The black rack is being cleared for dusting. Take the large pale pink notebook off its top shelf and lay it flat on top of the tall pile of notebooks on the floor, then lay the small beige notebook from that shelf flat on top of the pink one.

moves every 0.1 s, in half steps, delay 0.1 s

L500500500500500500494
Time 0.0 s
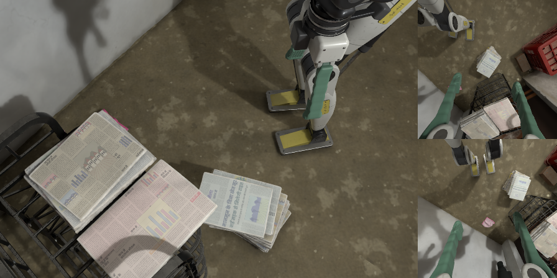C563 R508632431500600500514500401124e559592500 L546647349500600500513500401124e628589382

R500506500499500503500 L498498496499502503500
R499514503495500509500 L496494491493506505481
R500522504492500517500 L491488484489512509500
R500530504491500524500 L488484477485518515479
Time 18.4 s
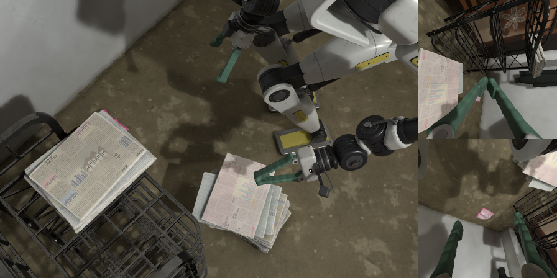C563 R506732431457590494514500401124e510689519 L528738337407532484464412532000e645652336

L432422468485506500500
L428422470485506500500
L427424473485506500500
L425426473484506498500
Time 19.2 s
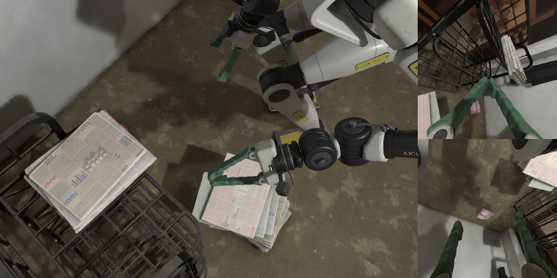C563 R506731431457590494514500401124e510689519 L496705325406531484465424555000e634649314

L422430481482506499500
L419432483481506497500
L416434488482506495500
L412436492482506495500
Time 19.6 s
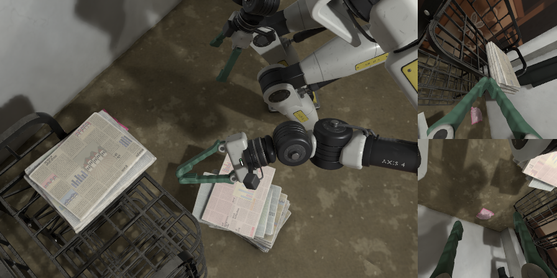C563 R506731431457590494514500401124e510689519 L478690321406532484466433566000e620652304

L411444497481506495500
L414454502480506493500e417544484
L416466508482506493500e419558504
L415474510483506492500e415566519
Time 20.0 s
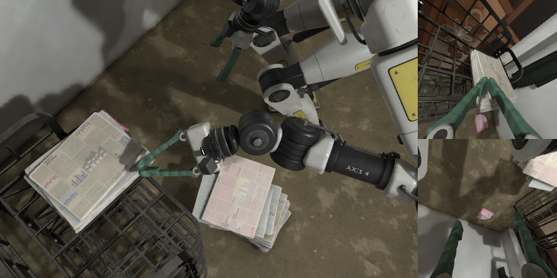C563 R506732431457590494514500401124e510689519 L461681321407533483466444575000e606658299

L417482514484506489500e408566529
L416490517484506489500e400568541
L413496520484506489500e392556538
L424498520484506489500e400532521
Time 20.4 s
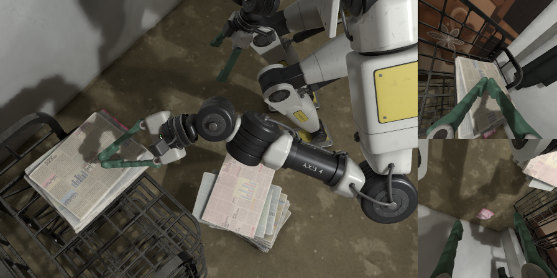C563 R506731431457590494514500401124e510689519 L442677324409538482465456583000e586673306

L444498516490504491500
L467500510494504496500
L488502503497502499500
L498500501
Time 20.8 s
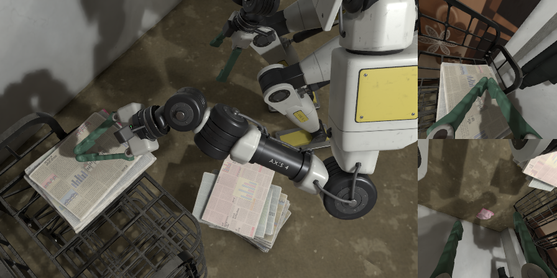C563 R506731431457590494514500401124e510690519 L431677327411541482466464587000e569678309

hold
hold
L502518499
L501532502
L501536502
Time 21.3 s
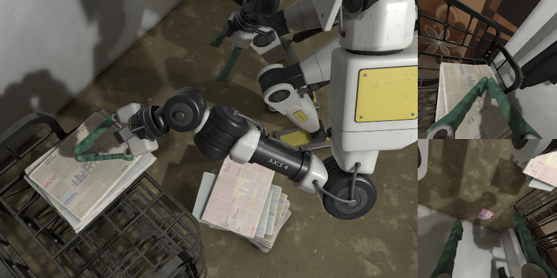C563 R506731431457590494514500401124e510690519 L431678327411541482466464587000e569678310

L502528499
L511516491
L520508481
L529504472
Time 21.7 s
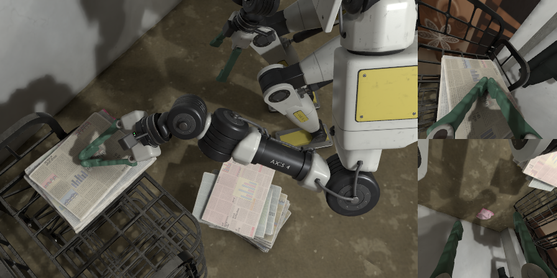C563 R506731431457590494514500401124e510690519 L433684326411541482466464587000e574678310

L535504465
L539504464
L537504464
L529504472e536476482
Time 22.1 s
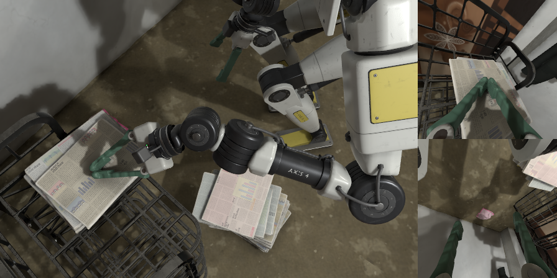C563 R506731431457590494514500401124e510690519 L441685319411541482466464587000e584672304

L524502479e528482488
L514490487505498502500e518484490
L509476496511498506510e515490494
L517478504518496512507e532498508
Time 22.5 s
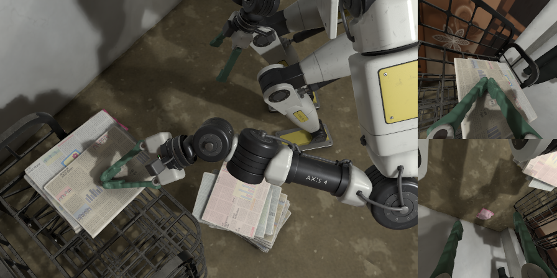C563 R506731431457590494514500401124e510689519 L445683315410540483466461586000e589668302

L532488508524496516509e553506523
L542494512528494520500e567512539
L547498512529494522507e573512547
L547498512528494520500e571510552
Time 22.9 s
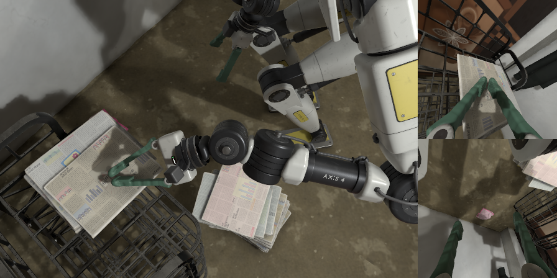C563 R506732431457590494514500401124e510689519 L453681317406532486469441575007e603670309

L546500511528494520504
L547502512529494522500
L547502512529494522504
L547500512528494520500
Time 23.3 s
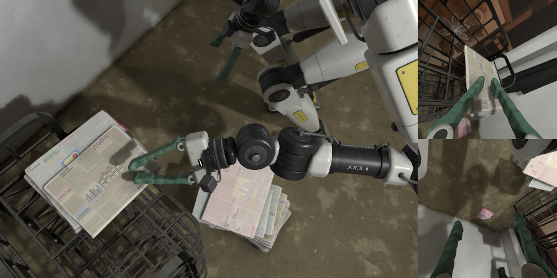C563 R506732431457590494514500401124e510689519 L463681320403519488477422559018e617671321

L547500512530494520503
L546500511531494521500
L546502511529494522504
L546504511528496520500
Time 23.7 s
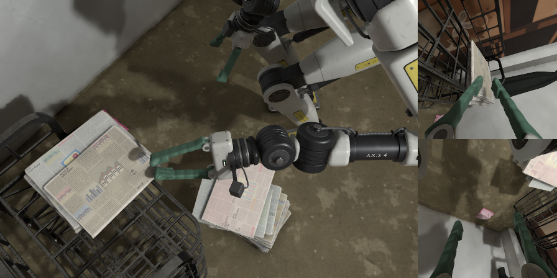C563 R506732431457590494514500401124e510689519 L473681322401507486488408538025e628670333

L542506510528496520500
L528516510529494522500
L516526506528494520500
L505530502528494519500
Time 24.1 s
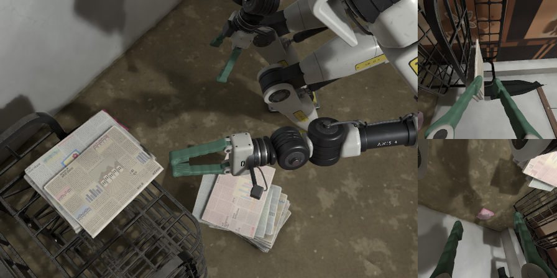C563 R506731431457590494514500401124e510689519 L481683324401496483501402519026e632670342

L500534500525496518500
L498528501519496514500
L498518501513498510500
hold
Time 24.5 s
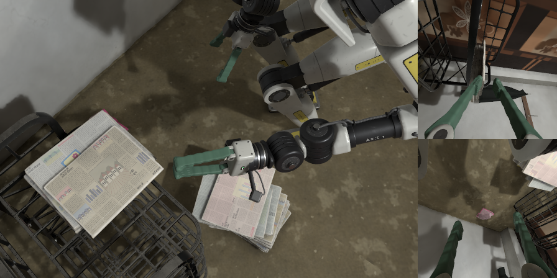C563 R506731431457590494514500401124e510689519 L481690324403486478514401500026e629676352

L500502500503500501500
hold
hold
L496500500500504500500
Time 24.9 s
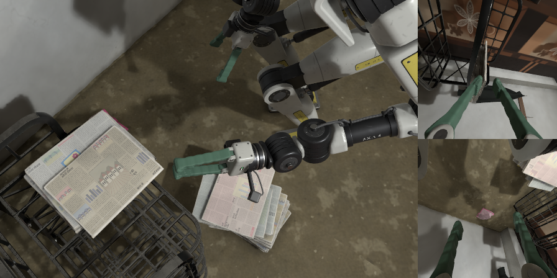C563 R506731431457590494514500401124e510689519 L481690324404485478516401498026e629676353

L490500498500508500500
L476500495500510500500
L463500494500510500497
L458498494
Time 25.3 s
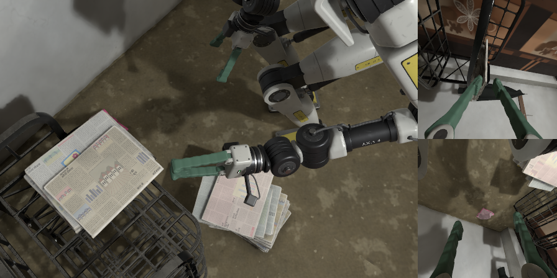C563 R506731431457590494514500401124e510689519 L478690324403485483516401497026e625677347

L458498494500502500500
L465498495
L474498496
L487500499
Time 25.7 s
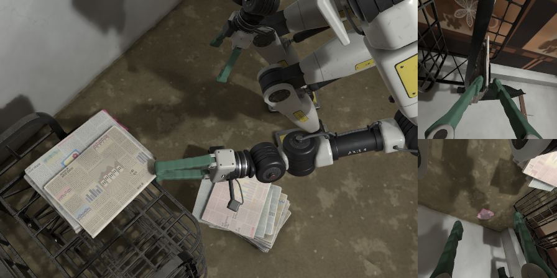C563 R506732431457590494514500401124e510689519 L469690322402485485516401497023e619681344

hold
L500500500
L500500500500500500477
hold
hold
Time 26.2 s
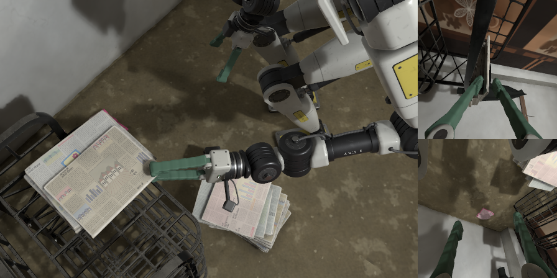C563 R506731431457590494514500401124e510689519 L468690322402485485516401497023e618681344

hold
hold
hold
hold
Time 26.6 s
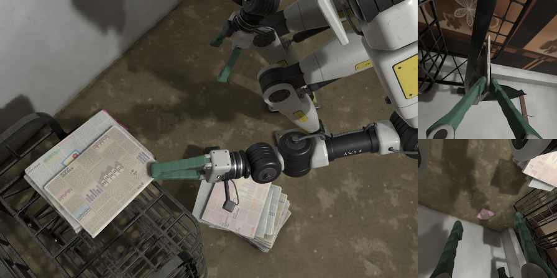C563 R506731431457590494514500401124e510689519 L468690322402485485516401497007e618681344

hold
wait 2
L502496499499500507500
L502492499499498513500
L507484501497498519500
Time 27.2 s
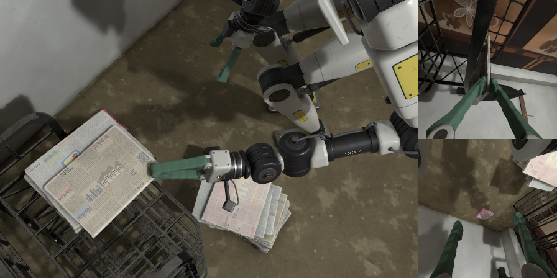C563 R506732431457590494514500401124e510689519 L468690322403482485519402497007e617682346

L518476505493498518500
L542470510490500511500
L566472517491500504500
L590482516493498505500
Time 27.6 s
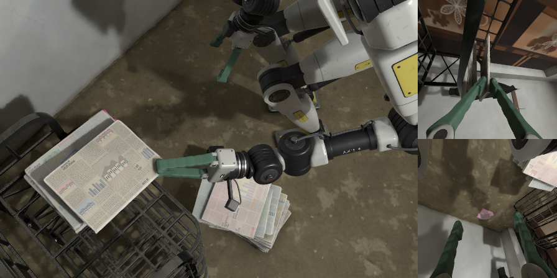C563 R506732431457590494514500401124e510689519 L475685324405472485528404503007e624679348

L603494512498496510500
L607500510500496511500
L608504512501496508500
L606512513501496506500
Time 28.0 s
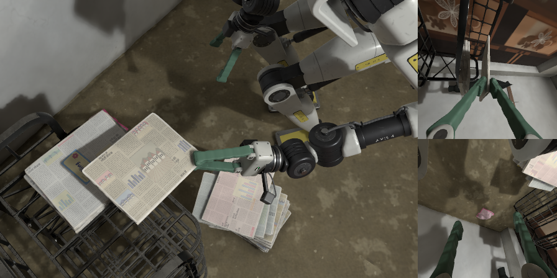C563 R506732431457590494514500401124e510689519 L497684327407468483532405505007e639667356

L605520516501498506500
L599532518500498504500
L595544522500498500500
L585560526501498497500
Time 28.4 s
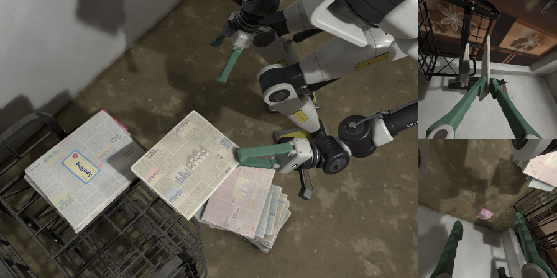C563 R506732431457590494514500401124e510689519 L520689331408466482534406505007e649657364

L575572527502500495500
L564584527500500491500
L556592528502500488500
L549596527503500486500
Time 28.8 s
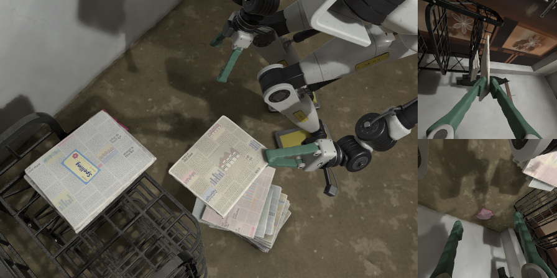C563 R506731431457590494514500401124e510689519 L536705337406472481528404505007e650656369

L541598524503500486500
L536602524503500486500
L533602525503500486500
L532602523502500484500
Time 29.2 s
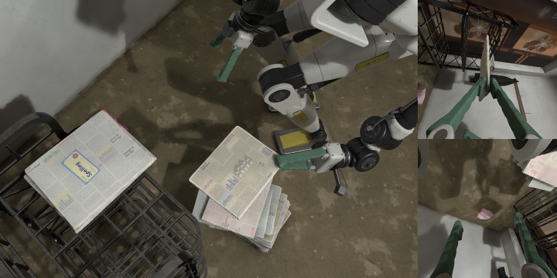C563 R506731431457590494514500401124e510689519 L544725342404481481519402503007e647660371

L529604522503498481500
L527604523504498483500
L527602523504498483500
L525598522504500483500
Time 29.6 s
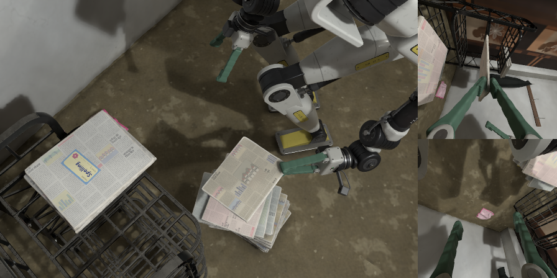C563 R506731431457590494514500401124e510689519 L552750348402495479505400501007e637670374

L524592520502500484500
L518570516502500488500
L511546510500498491500
L504522505
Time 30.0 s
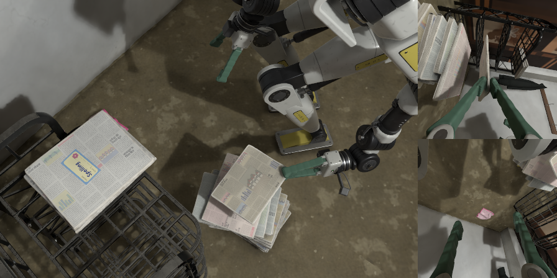C563 R506732431457590494514500401124e510689519 L556767352402505479496400499007e630677374

hold
hold
hold
hold
L500516500502500499500
